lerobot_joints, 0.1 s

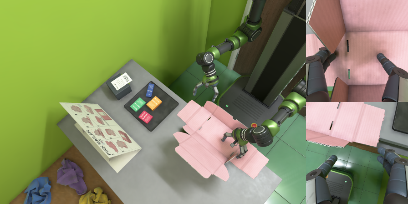R joints 9 -11 113 46 -94 54, 476 -177 40, 53 13 -84, 35 -93 8, 98, tips 0 -58 146, 12 57 147, -12 57 147. L joints -3 13 85 40 -84 81, 609 127 20, 32 -1 -95, -10 -99 -3, 100, tips 0 58 145, 12 -58 147, -12 -59 146. Torso joints 654. Base. Camera 1033 159 1304, -23 -38 -90, -71 70 -12
{"right_j1.pos": 9.3, "right_j2.pos": -11.1, "right_j3.pos": 112.6, "right_j4.pos": 46.0, "right_j5.pos": -94.3, "right_j6.pos": 53.5, "right_grip.pos": 78, "right_thumb_x.pos": 0.0, "right_thumb_y.pos": -58.0, "right_thumb_z.pos": 145.8, "right_index_x.pos": 11.5, "right_index_y.pos": 56.8, "right_index_z.pos": 146.8, "right_middle_x.pos": -11.5, "right_middle_y.pos": 57.3, "right_middle_z.pos": 146.8, "left_j1.pos": -2.7, "left_j2.pos": 13.2, "left_j3.pos": 85.2, "left_j4.pos": 39.6, "left_j5.pos": -84.5, "left_j6.pos": 80.8, "left_grip.pos": 79, "left_thumb_x.pos": 0.0, "left_thumb_y.pos": 58.2, "left_thumb_z.pos": 145.2, "left_index_x.pos": 11.5, "left_index_y.pos": -57.6, "left_index_z.pos": 147.2, "left_middle_x.pos": -11.5, "left_middle_y.pos": -59.5, "left_middle_z.pos": 145.6, "t1.pos": 654.4, "forward.pos": 0.0, "left.pos": 0.0, "turn_left.pos": 0.0}

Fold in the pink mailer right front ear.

{"right_j1.pos": 9.4, "right_j2.pos": -10.5, "right_j3.pos": 112.2, "right_j4.pos": 46.0, "right_j5.pos": -94.5, "right_j6.pos": 53.6, "right_grip.pos": 78, "right_thumb_x.pos": 0.0, "right_thumb_y.pos": -58.0, "right_thumb_z.pos": 145.8, "right_index_x.pos": 11.5, "right_index_y.pos": 57.4, "right_index_z.pos": 146.8, "right_middle_x.pos": -11.5, "right_middle_y.pos": 56.7, "right_middle_z.pos": 146.0, "left_j1.pos": -2.8, "left_j2.pos": 13.2, "left_j3.pos": 83.0, "left_j4.pos": 39.3, "left_j5.pos": -83.1, "left_j6.pos": 79.8, "left_grip.pos": 79, "left_thumb_x.pos": 0.0, "left_thumb_y.pos": 59.3, "left_thumb_z.pos": 145.6, "left_index_x.pos": 11.5, "left_index_y.pos": -58.0, "left_index_z.pos": 147.1, "left_middle_x.pos": -11.5, "left_middle_y.pos": -57.1, "left_middle_z.pos": 146.9, "t1.pos": 653.2, "forward.pos": 0.1, "left.pos": 0.0, "turn_left.pos": 0.0}
